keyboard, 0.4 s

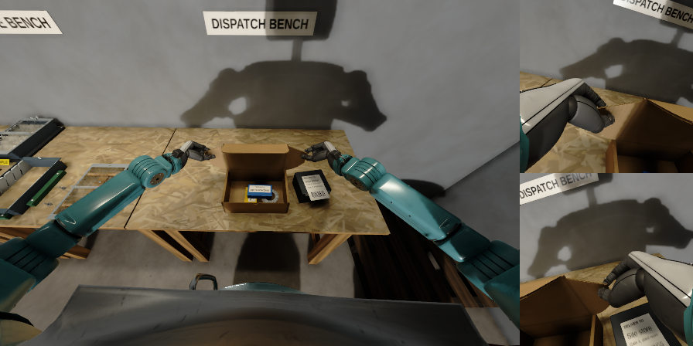R 161 450 444, -75 57 33, 38 -3 92, 0, tips 15 42 122, 17 53 123, 6 45 63. L -176 456 451, 77 57 29, 33 2 -94, 0, tips 14 -43 122, 16 -54 124, 6 -44 64. Base. Head 2 51. Camera 643, 0 78 63, 100 0 0

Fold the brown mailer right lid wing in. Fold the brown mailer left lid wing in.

R> a6 f2 s19 e16 j1 L> d6 f1 s19 i1 q16 middle 0 -1 -1
